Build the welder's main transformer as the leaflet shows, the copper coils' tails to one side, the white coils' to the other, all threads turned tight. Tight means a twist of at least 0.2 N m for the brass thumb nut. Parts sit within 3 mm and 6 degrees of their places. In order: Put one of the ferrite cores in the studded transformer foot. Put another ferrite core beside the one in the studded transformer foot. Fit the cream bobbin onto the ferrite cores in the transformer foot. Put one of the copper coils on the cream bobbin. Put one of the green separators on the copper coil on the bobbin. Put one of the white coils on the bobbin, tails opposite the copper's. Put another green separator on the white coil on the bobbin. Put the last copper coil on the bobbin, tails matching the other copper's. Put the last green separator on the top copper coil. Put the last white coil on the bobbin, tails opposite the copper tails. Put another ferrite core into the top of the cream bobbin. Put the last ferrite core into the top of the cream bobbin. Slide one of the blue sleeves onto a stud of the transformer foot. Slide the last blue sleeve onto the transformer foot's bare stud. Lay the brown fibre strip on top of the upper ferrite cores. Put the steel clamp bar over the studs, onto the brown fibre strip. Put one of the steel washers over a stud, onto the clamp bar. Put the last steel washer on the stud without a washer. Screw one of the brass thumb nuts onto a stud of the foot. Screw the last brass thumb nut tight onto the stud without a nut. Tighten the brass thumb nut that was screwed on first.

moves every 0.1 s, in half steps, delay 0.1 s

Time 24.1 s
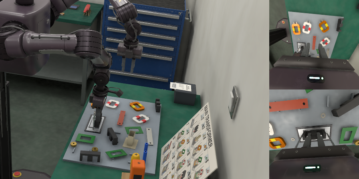C527 R485734620500600500489500401020e472620562 L513688658499600500599501488030e468593714

L515550506500518500500e525538494
L532566509500534500500e536558495
L553568516500552500500e538562486
R498494500 L570560522500566498500e535556479
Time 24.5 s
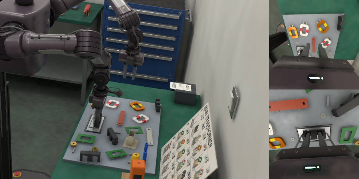C527 R485734620500600500489500401028e472621562 L517699659499600500597501475030e473601713

R498474498 L576552523500576498500e532554471
R499452496 L578546523500578498500e531556465
R510444484500502500500 L578544523500578498500e530556457
R522448470 L578544521500578498500e529558447
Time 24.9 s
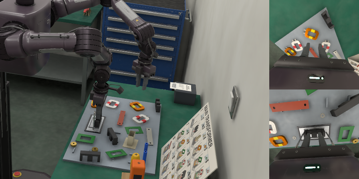C527 R485729620500600500489500401028e471617560 L534711665499600500569501428030e480613708

R539460450500504500500 L578544521500576498500e527562435
R555468433500504500500 L572542520500572498500e524566430
R563472422500504500500 L555534514499556496500e513560435
R567474419500506500500 L535524507499536496500
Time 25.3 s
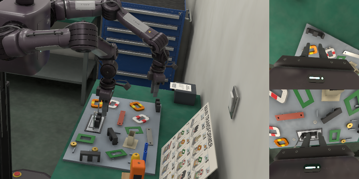C527 R494719610500600500487500401028e467611552 L551722670499600500519500402030e485626695

R567474419500506500500 L517508504500518498500
R567472421500504498500
R565472422500504498500
R562474426500506500500e498510488 L494498501
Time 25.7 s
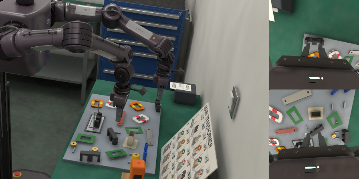C527 R510713592500600500483500401028e463608544 L557725671499600500501500400030e486631689

R550480442e503514495
R533488461500502500500
R515492480
hold
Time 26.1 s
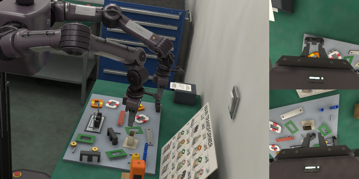C527 R521709579499600501480501402028e463609542 L557725671500600500502500400030e486631689

hold
hold
hold
hold
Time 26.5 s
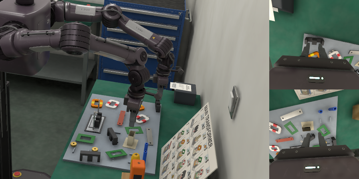C527 R522709579500600501480501402028e463609542 L557725671500600499502499400030e486631689

R496500501 L492500501
hold
R496500501 L492498501
hold
hold
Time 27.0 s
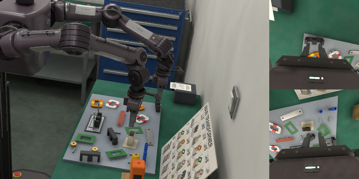C527 R522709579500600501480500402028e463609542 L556725671500600500502500400030e486631690

hold
L494512499
L494526499
L494530499
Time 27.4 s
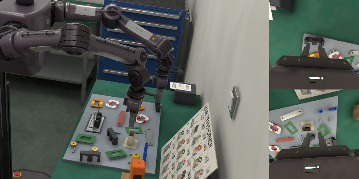C527 R522709579500600501480500402028e463609542 L556728671500600500502500400030e486632689

L496526499e498536476
L494524501e499536478
L494522501e497528478
L494512501e497518482
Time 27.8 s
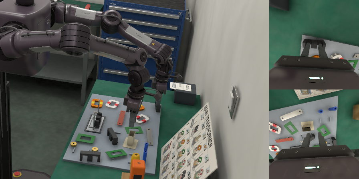C527 R522709579500600501480500402028e463609542 L556734671500600499502499400030e486637687

Le500512486
hold
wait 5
L492496501500500500481
hold
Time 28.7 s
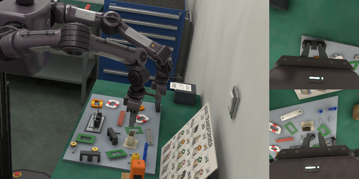C527 R522709579500600501480500402028e463609541 L556735671500600499502500400030e486639686

hold
hold
hold
hold
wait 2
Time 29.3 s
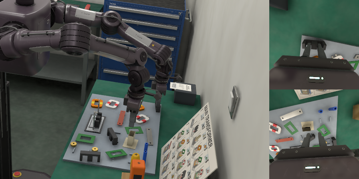C527 R522709579500600501480500402028e463609542 L556735671500600499502499400020e486638687

hold
hold
L490490499
L485472496
L470456486500502500500
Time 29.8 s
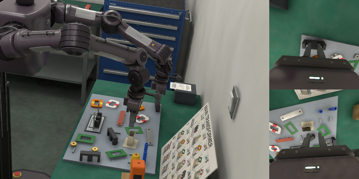C527 R522709579500600501480500402028e463609542 L556734670500600500502500400020e486638687

L443448468
L420450453500504500500
L407456445500504500500
L402464440500504500500
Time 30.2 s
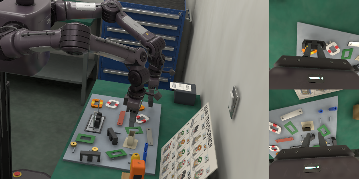C527 R521709579500600501480500402028e462609541 L540722661500600500499500400020e483626703

L404466439500504502500
L406466439500506502500e496472501
L404466439e497464492
L402468440500504500500e498468488
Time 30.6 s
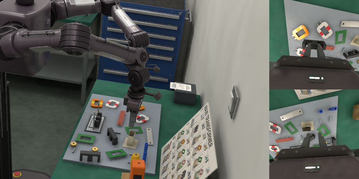C527 R522709579500600501480500402028e463609542 L522716650501600500496500400020e482622707

L404466439500504500500e499464478
L404466439500506502500e500468474
L404468441e503480467
L404468441500504502500e500466458
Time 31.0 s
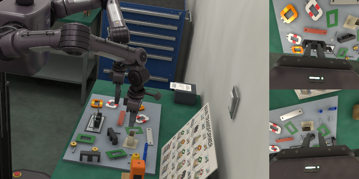C527 R521709579500600501480500402028e463609542 L498708635500600500493500400020e481613702

L406466441498504500500e497460452
L416474450500504500500
L433488459500504502500
L453516472
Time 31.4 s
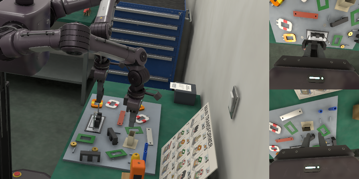C527 R521709579500600501480501402028e463609542 L482703624500600500490500401020e481607694

L476544485
L489572496
L496592501
L496592503
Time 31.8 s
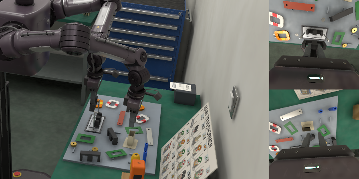C527 R522709579500600501480501402028e463609542 L477716621499600501489500401020e484613688

L498570502
L498542502
hold
L498500500
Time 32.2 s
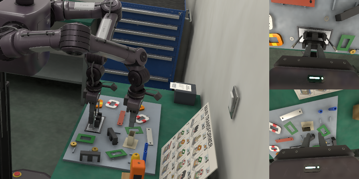C527 R522709579500600501480501402028e463609542 L477730621499600500489500401020e486624685

hold
hold
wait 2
L502498502
hold
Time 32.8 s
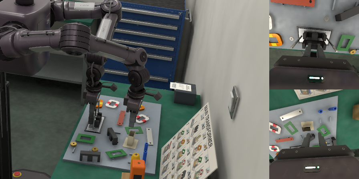C527 R522709579500600501480501402028e463609542 L477730621499600500489500401020e486624685

L500498502
hold
hold
L502504502500500498500
L504510501
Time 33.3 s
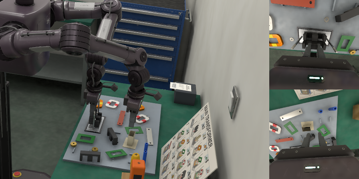C527 R522709579500600501480501402028e463609542 L478730621500600500489500401020e486624685

L502512502
L500510500
L498510500
L498508500
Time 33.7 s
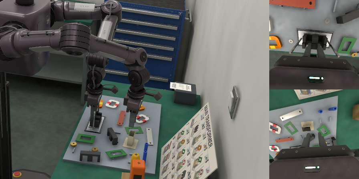C527 R522709579500600501480501402028e463609542 L479733621500600500489500401020e486625684

hold
hold
hold
R499512506500500500528 L498500502500500500510
R500528512 L498500502500500500508
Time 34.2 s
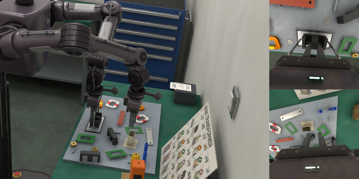C527 R522709579500600501480501402028e463609542 L479734621500600500489500401020e486626684

R501534522
R502530528
R502524528
R502518526 L498494500
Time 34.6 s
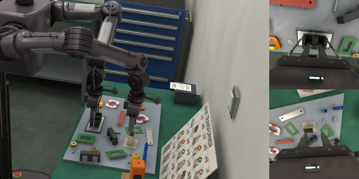C527 R522716583499600501480501402054e466613545 L479734621500600500489500401028e486626684

R500520524 L498470500
R499522522 L496442503
R500514514 L497416505
R499502506 L498400512
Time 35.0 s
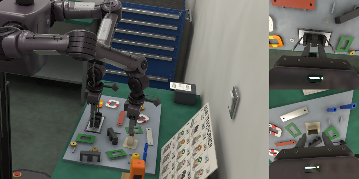C527 R523721588500600501480501402056e468617549 L479727621500600500489500401028e485622686

L501414532500498500500
L502438556
L504466584500496500500
L508488606500494500500
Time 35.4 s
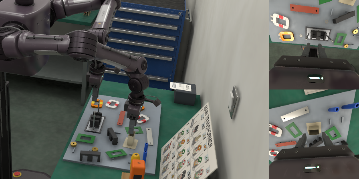C527 R523722589500600501480501402056e468617550 L479709628500600500490500400028e482612697

L507500616500492500500
L507502618500494500500e449506605
L507502616502494502500e440506602
L506502608502494500500e435512594
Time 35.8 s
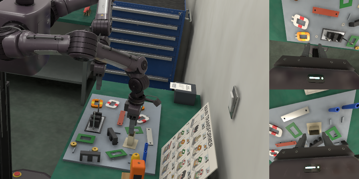C527 R523722589500600501480501402056e468617550 L481708653501600499495499400028e473613722

L503504587500494500500e443516569
L501504561
L502500530502498500500
hold
